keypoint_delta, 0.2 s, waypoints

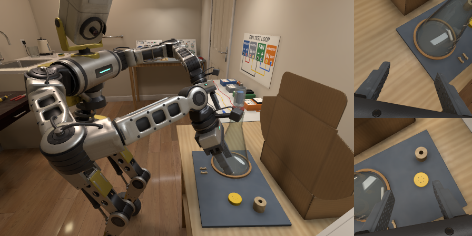R 137 348 418, 49 87 -11, -22 0 -98, 60. L 142 324 715, 39 82 -42, -73 -1 -69, 70. Camera 489, -1 45 89, 100 2 0

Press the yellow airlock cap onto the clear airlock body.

R506557487501501496497501497 L500500500
